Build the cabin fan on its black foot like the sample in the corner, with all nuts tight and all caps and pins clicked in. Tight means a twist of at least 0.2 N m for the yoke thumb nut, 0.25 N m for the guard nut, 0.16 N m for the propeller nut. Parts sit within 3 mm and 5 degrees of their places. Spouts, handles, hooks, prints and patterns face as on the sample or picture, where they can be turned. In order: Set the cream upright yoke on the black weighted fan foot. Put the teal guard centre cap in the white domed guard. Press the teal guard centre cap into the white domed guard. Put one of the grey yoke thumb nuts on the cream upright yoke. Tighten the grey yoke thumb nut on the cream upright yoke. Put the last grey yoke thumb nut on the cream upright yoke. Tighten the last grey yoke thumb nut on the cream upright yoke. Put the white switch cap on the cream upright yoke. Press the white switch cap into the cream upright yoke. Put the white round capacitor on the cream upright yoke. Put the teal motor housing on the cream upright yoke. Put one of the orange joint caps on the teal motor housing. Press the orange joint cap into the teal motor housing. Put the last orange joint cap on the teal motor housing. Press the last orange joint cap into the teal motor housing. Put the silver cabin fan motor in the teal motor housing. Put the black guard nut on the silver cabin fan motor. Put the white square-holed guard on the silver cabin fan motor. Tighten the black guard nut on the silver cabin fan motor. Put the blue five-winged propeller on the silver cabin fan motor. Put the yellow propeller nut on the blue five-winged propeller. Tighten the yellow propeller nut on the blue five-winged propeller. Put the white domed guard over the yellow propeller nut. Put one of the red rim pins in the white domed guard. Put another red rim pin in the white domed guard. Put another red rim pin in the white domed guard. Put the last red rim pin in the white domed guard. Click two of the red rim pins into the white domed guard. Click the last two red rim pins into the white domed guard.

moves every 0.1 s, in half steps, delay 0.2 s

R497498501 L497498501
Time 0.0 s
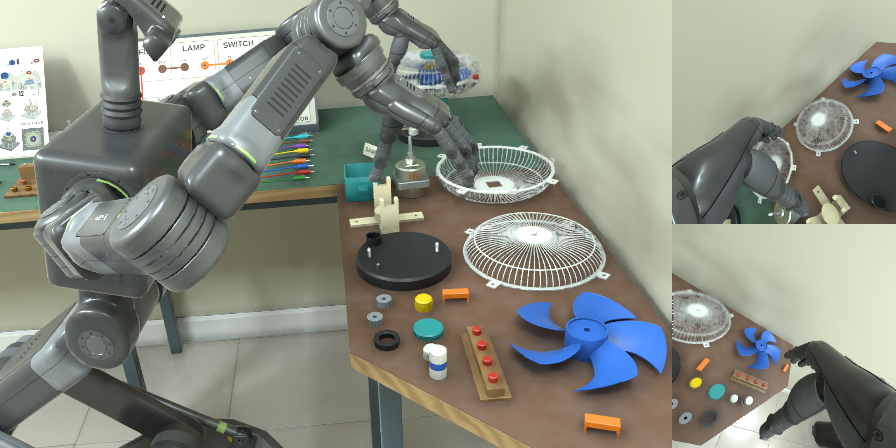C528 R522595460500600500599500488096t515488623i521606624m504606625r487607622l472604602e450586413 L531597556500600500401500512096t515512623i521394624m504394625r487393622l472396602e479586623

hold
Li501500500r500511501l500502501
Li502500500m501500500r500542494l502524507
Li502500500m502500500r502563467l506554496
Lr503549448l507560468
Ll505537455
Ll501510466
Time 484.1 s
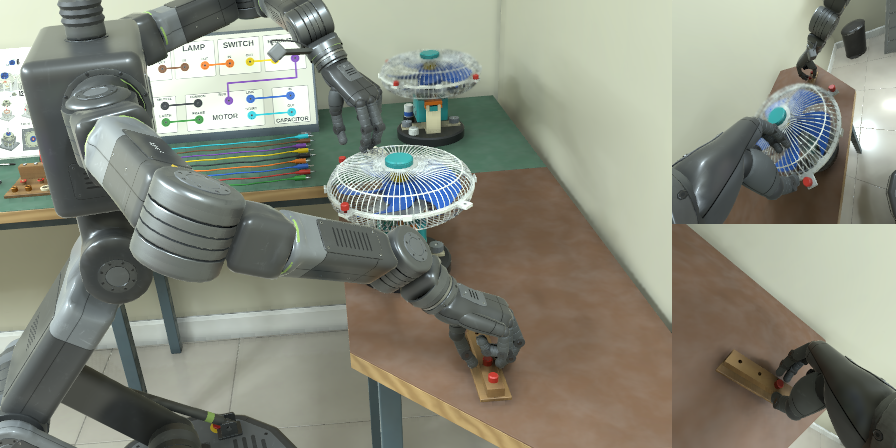C528 R542664449510599500599490502019t515529624i524564625m507563625r490540566l478539560e457580407 L501616546500600500427500569041t515481625i524426626m506425625r490460566l479461560e453564636

Rt500503500i500496500m500501500
Rt500503500i500495500m500502500
Rt500504500i500495500
Ri499500500
Rt499500500i500499500
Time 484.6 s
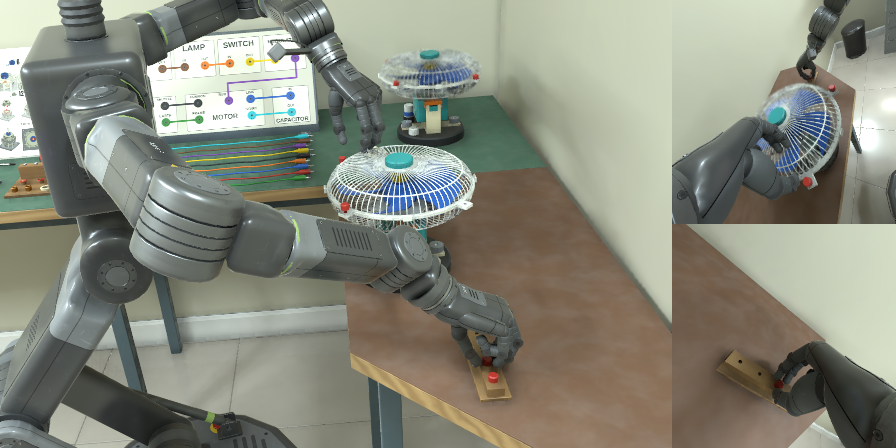C528 R543664449510599500599490502011t515534624i524559626m506562625r490540566l478539560e457580407 L501616546500600500427500569041t515481625i524426626m506425625r490460566l479461560e453564636

Rt500504499i499496499m500497499l501500499
Rt501509497i499493498m500495498r500500497l501500497
Rt501512496i499492497m500494498
R497490501r500500497l501501497
R497480501t502511497m500496499r500500497l501501497
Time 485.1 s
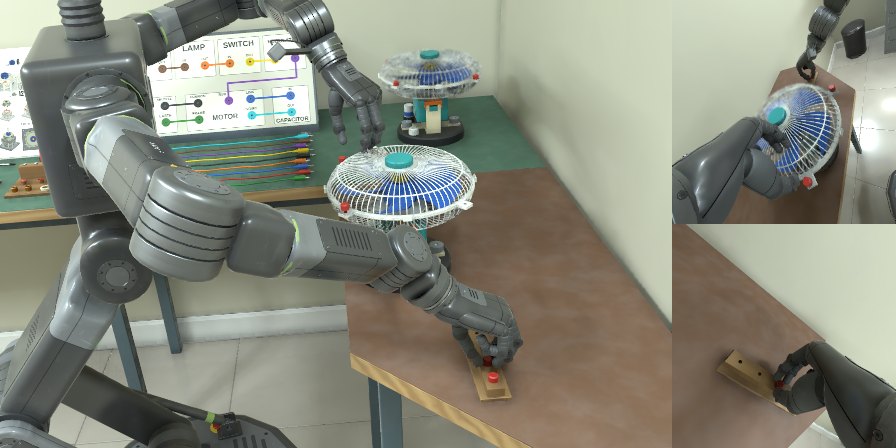C528 R542664449510599500599490502007t515536624i524558626m506559624r490540564l479539558e457580407 L501616546500600500427500569041t515481625i524426626m506425625r490460566l479461560e453564636

R498462510500498500500i498493498
R499442521500492500500r500500497l500500498
R498426541500488500500t503507498i498494498m500498499r500501497l500500498
R499420559500486500500l500500498
R497422572500484500500r500501498l500501498
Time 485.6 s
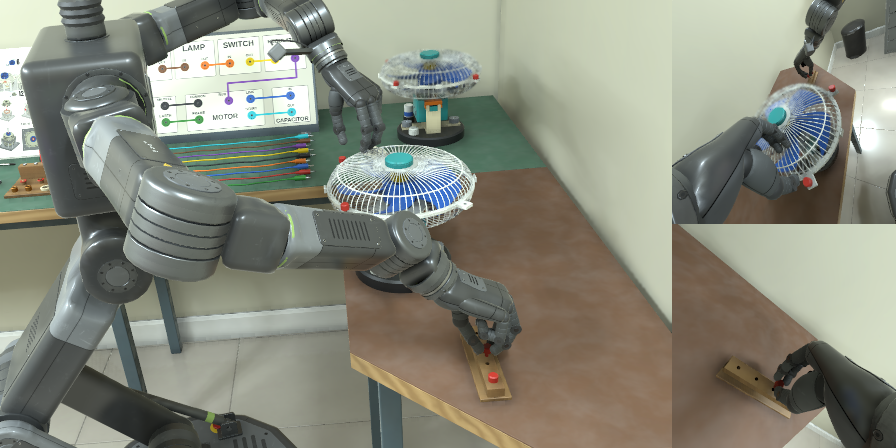C528 R543655452510599501599490506006t514537624i524557626m506558624r490540560l479540554e455578406 L501616546500600500427500569041t515481625i524426626m506425625r490460566l479461560e453564636

R498426579500484500500r500501498
R498428583500484500500e532474522 Le501502498
R498430583500484500500e533472524 Le502496496
R497432585500484500500r500501499l500501499e537472529
R496438587500484500500e541472535
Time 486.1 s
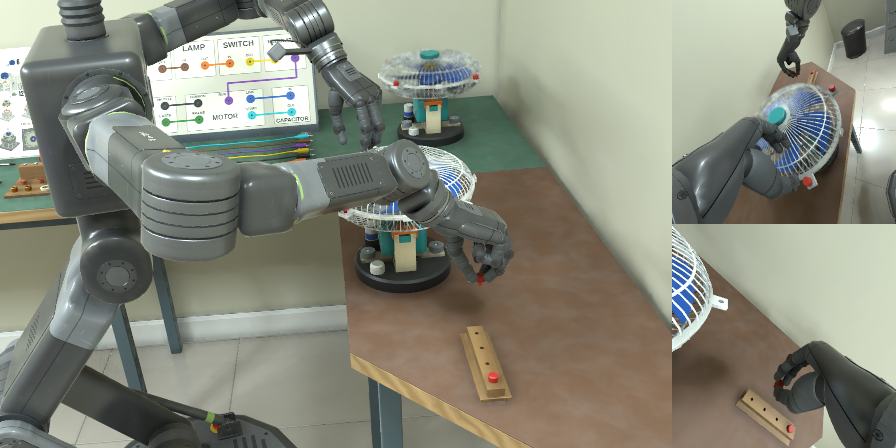C528 R543636471510599502598490519006t515537624i524557626m507558624r490541557l478541552e461573410 L501616546500600500427500569041t515481625i524426626m506425625r490460566l479461560e453563636

R496442589500484500500
R497446591500484500500
R497458585500486500500
R496478569500488500500
R496498547502492501500
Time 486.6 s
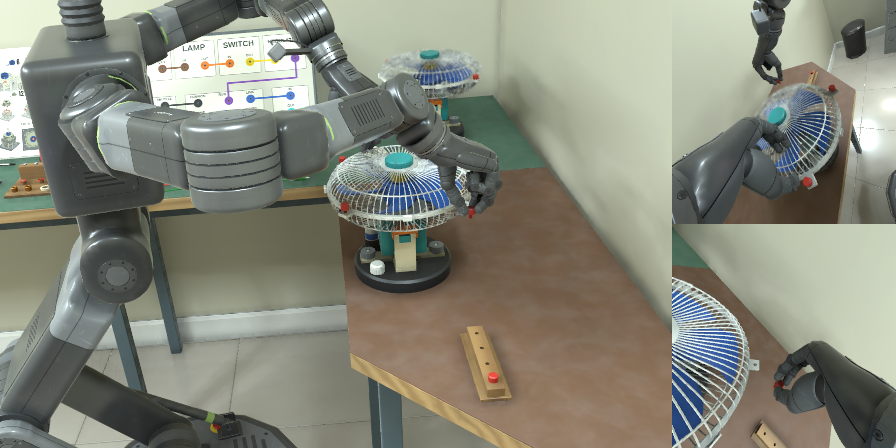C528 R543621494510599503594490533006t515537624i524557626m507558624r490542556l478542551e472566420 L502616546500600500427500569041t515481625i524426626m506425625r490460566l479461560e453563636

R498512523
R499514506500498500500
R497508501
hold
hold
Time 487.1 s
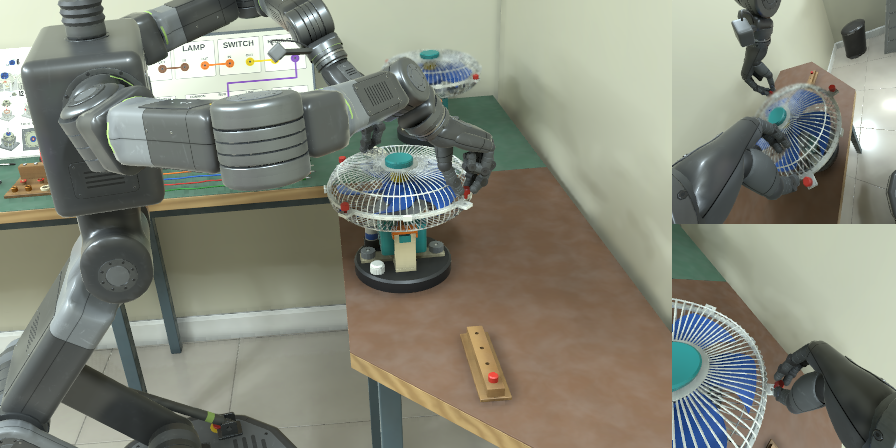C528 R544622502509600504592490538006t515537624i524557626m507558624r490542556l478542551e476566424 L502616546500600500427500569041t515481625i524426626m506425625r490460566l479461560e453563636

hold
R497498501500500496500t503509497m499497499r499501500 L497500501
R495500502499500493500i499493498 L497502501
R495502502499500493500 L497504501
R495502502499500493500 L497504501
R496502500498500495500t502509497 L497504501
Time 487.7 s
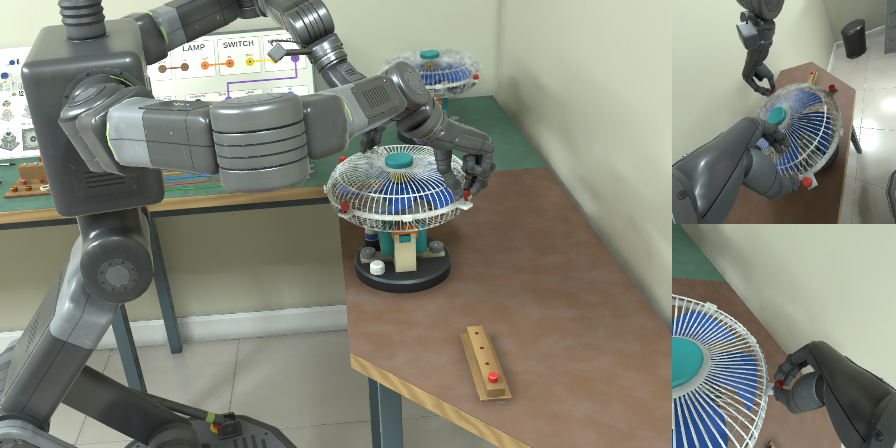C528 R543623502512599503591488539006t515537624i524557626m506558624r490543556l478542551e476566423 L502617546500600500427500569041t515481625i524426626m506425625r490460566l479461560e453563636

R497502501t502510497i498491497m500497499 L497504501
R499502502t502511497
R501502503 L497502501
R498502504t503511496m500497498 L497504501
R494500504
